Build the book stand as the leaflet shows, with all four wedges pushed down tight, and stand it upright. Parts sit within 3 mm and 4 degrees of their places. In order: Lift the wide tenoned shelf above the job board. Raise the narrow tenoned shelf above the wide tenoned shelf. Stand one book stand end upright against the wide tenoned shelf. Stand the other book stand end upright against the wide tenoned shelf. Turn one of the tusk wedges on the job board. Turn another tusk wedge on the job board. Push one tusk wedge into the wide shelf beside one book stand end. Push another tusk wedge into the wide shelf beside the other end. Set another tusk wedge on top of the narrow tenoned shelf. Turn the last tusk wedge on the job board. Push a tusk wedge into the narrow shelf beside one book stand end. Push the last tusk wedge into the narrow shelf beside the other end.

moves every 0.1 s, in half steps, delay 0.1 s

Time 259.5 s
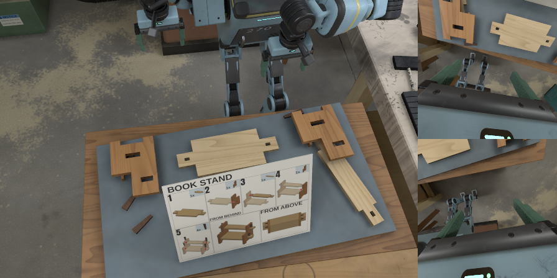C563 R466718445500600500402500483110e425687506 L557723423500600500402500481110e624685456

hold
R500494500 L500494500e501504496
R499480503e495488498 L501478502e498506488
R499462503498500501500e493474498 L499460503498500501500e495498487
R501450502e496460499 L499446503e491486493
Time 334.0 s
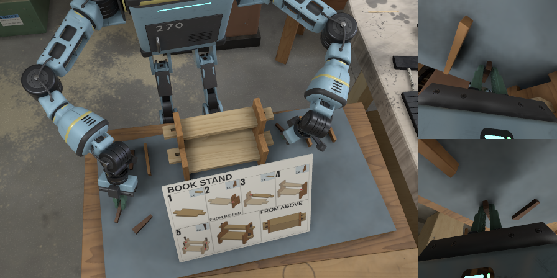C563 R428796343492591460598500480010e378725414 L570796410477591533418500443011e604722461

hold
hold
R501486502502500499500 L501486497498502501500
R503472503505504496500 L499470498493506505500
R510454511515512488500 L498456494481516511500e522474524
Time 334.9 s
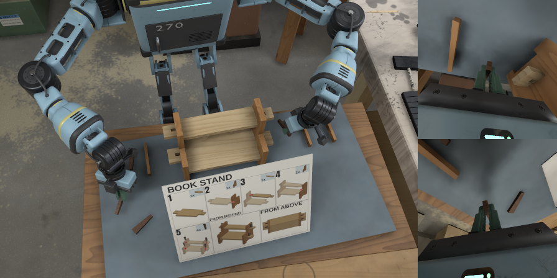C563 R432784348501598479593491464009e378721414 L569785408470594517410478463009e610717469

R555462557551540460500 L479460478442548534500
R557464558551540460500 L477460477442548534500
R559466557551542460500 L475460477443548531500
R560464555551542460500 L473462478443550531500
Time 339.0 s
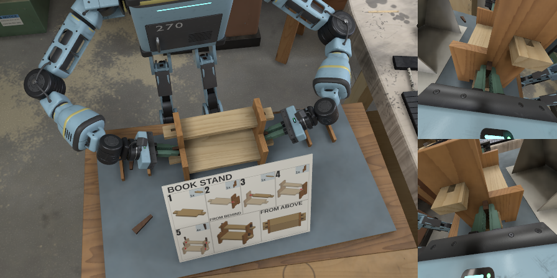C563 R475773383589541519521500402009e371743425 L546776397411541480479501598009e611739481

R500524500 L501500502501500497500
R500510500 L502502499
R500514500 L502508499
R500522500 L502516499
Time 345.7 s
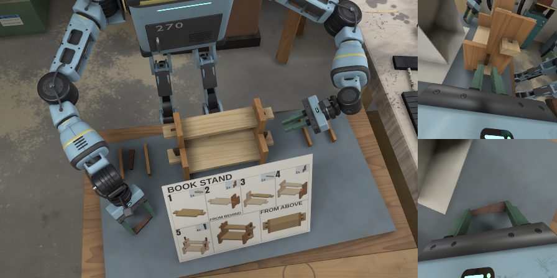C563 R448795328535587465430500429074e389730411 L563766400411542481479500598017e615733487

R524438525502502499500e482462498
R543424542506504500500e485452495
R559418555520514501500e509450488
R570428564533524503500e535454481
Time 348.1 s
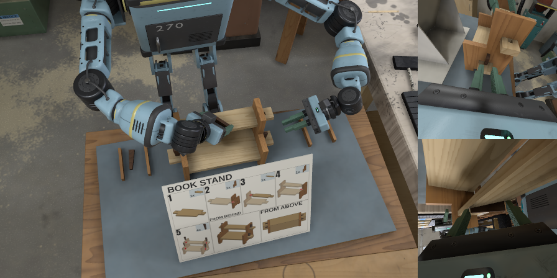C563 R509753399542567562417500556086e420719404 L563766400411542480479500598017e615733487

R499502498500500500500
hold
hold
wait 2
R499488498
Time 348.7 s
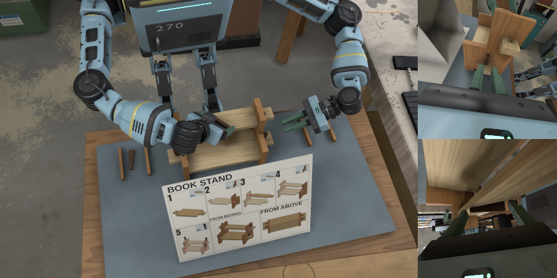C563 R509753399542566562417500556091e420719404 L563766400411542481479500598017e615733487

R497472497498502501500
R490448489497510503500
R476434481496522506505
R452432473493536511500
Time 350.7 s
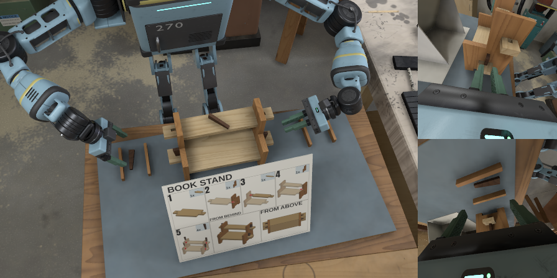C563 R431776384550587504492500600096e351714435 L563766400411542480479500598017e615733487

R491552505
R499524503
hold
hold
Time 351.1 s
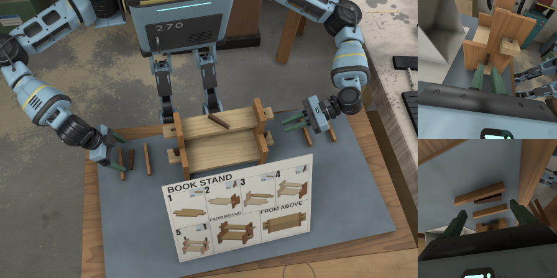C563 R429786385550587504492500600096e350717436 L563766400411542481479500598017e615733487

hold
L500500500
R499498498
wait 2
R500498500
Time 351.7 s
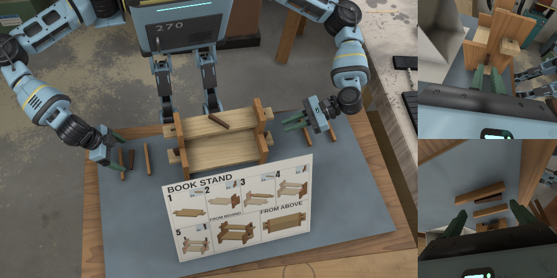C563 R429785385550587504492500600096e350716436 L563766400411542481479500598017e615733487

hold
hold
R508514504500502500495
R515528505
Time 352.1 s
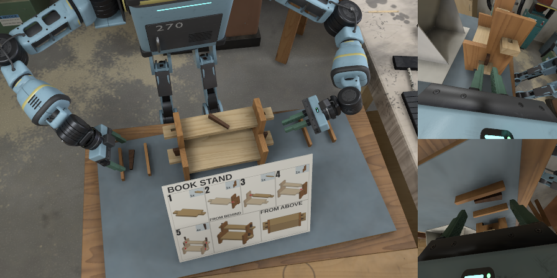C563 R429785384550587503493500600095e350716436 L563766400411542481479500598017e615733487

R521540505500502500500
R523544504
R518536504
R511520502
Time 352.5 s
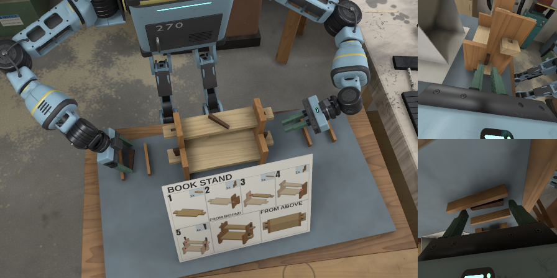C563 R433794386550587503494500600091e352719433 L563766400411542481479500598017e615733487

R504508501
hold
hold
R500500500500500500460
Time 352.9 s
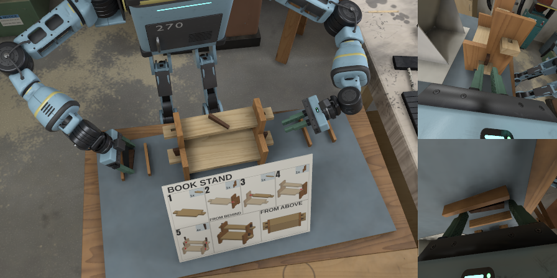C563 R434796386550587503494500600091e353721433 L563766400411542480479501598017e615733487

R500500500500500500460
R499500498500500500460
R499500498500500500490
R500500500500500500490
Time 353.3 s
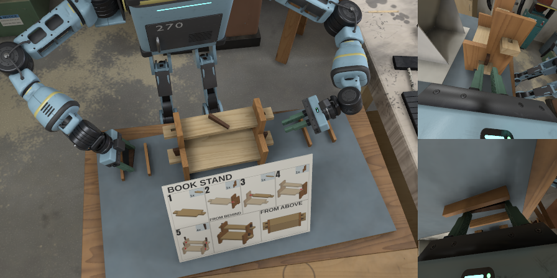C563 R434796386550587503494500600074e353721433 L563766400411542480479500598017e615733487

R500500500500500500490
hold
R500500500
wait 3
R500490500496498501500 L505486502499502496500
R500478500491492505500 L510468503498504490500
R501464497481476511500 L506442504496508478500
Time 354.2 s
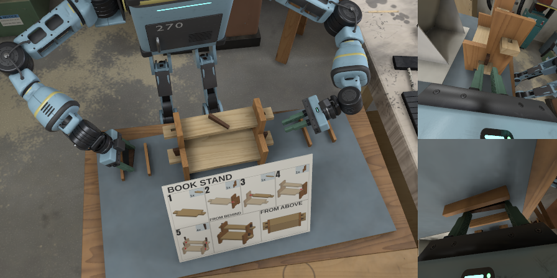C563 R434795386550587502493501600074e353720433 L563765400412543481479501598017e615732487

R502462493469462515500 L496424506493514464523
R506466487460452519500e507476489 L473418508491520452500
R510472481455446523500 L451424512488522445500
R516478475453444524500 L428436513488522443500e487440447
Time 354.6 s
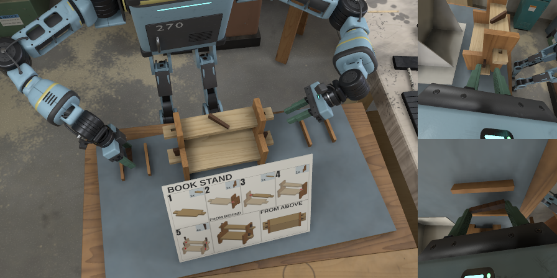C563 R435787384540591495467520592074e353716432 L562750402423562487490509599035e616723484

R519486472453444524500 L416452514489522442500
R522494468453444524500 L407468515489522442500
R526496465451444524500e522494479 L400476513488524443500
R526502465451444524500e522494479 L400488511490524444500
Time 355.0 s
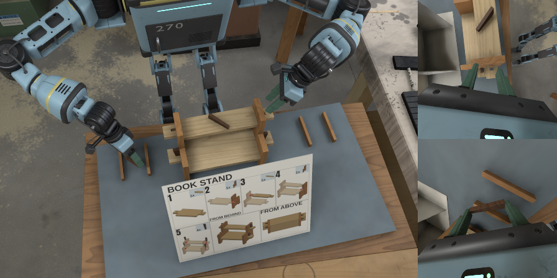C563 R439784378530593477429538559074e357715428 L544739405455589491513517598040e611711470

R524506466453444524500 L398494512490522444500
R522514468453444524500 L397504510489522442500
R522512468453444522500 L398504506488524445500e371438411
R522516473453444522500 L403516502489522447500e361430428
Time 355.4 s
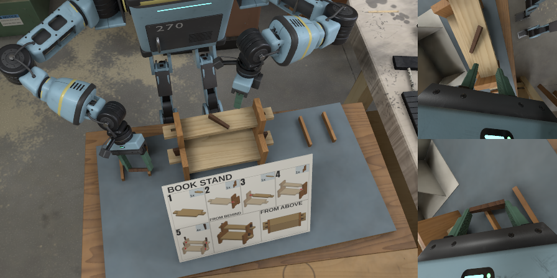C563 R444785370528585456407535509074e361715424 L522738407494599488536513592040e591700448

R520518473453446522500 L412524494490522448500e355428447
R516526479455448523500 L436526489491518458500e378444468
R512524485458452520500 L462520488493512470500e417470483
R506526493471468513500 L485514493497506486500
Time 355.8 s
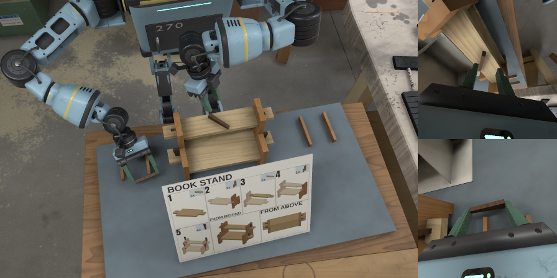C563 R448790365536573442409514461074e363718423 L503742405529593479553502584040e562686436

R503522497484482508500
R501518497493492505500
R500510500
R500504500
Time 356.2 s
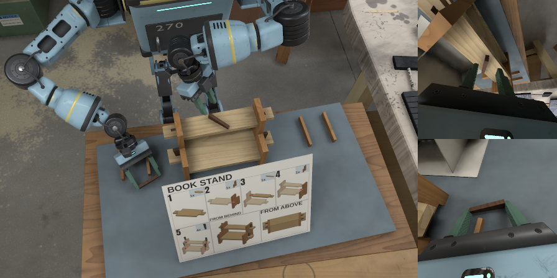C563 R449794364541567438417500444074e363722423 L502744404534591477556500583040e557685435

R500500500500500500517
hold
hold
hold
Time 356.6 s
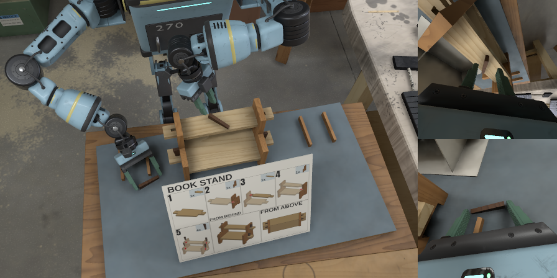C563 R449795364542567438417500444089e363723423 L501744405534591477556500583040e557685435

hold
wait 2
R497488503
R496474506504502499500
R492460507511512496500
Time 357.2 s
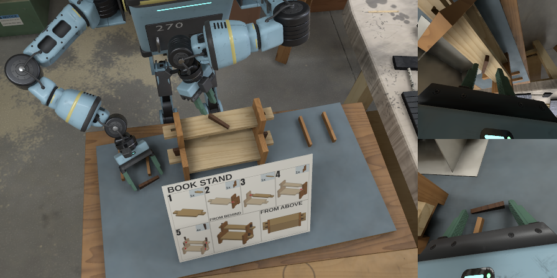C563 R449794364541567438417500444091e363722424 L501744404534591477556500583040e557685435

R488458509522522496500
R487464505536534493500e507454489
R485474499548546491500
R486480492552550490500
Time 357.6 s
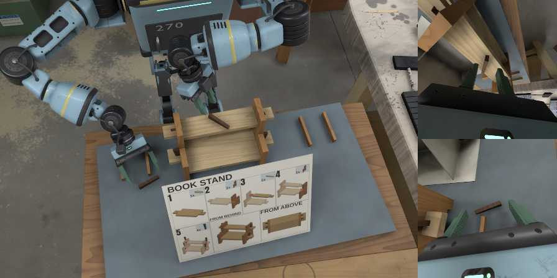C563 R447786366535575444409511459091e362715423 L501744405534591477556500583040e557685435

R485484488553552489460
R484486487553552489460
R486488486553552489460
R487492483554552491470
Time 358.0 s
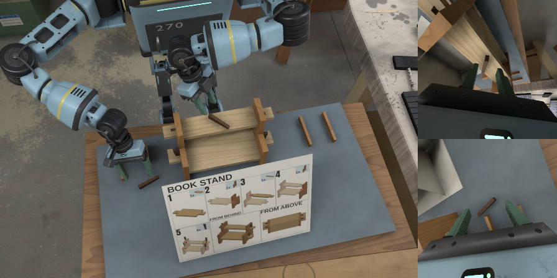C563 R443782363523591465404526504070e367709419 L501744405534591477556500583040e557685435

R489496483554552491500
R493502481553552489500e542506474
R496506482552552490500
R500512489550550490500
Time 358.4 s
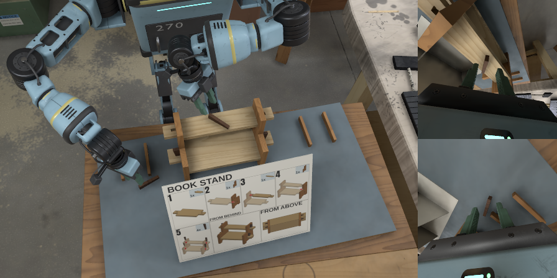C563 R441781359522597495417522551040e375709414 L501744404534591477556500583040e557685435

R505518496547548489500
R506518500538538493500
R505512502524524496500
R503506501512512498500
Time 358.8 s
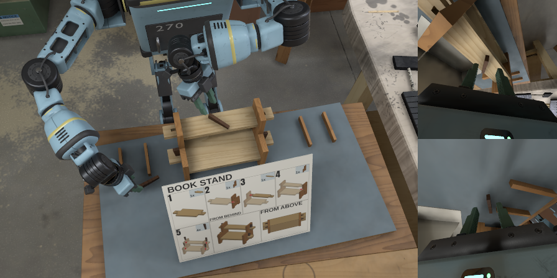C563 R442784358532593519440504580040e384715410 L501744404534591477556500583040e557685434

hold
hold
R500500500
R500502500498500501486 L500502500500500500486
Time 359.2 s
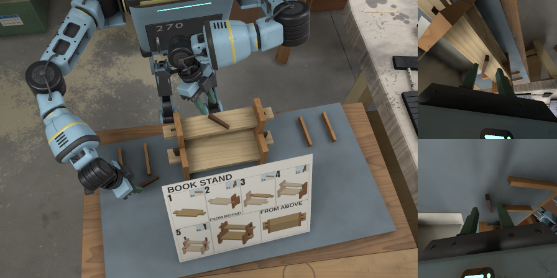C563 R442785358534591523445500583040e385716410 L501744405534591477556500583040e557685434

R503508503 L503508497
R507516508 L507516491
R511528513499498498500 L514528486
R516538515 L515536484
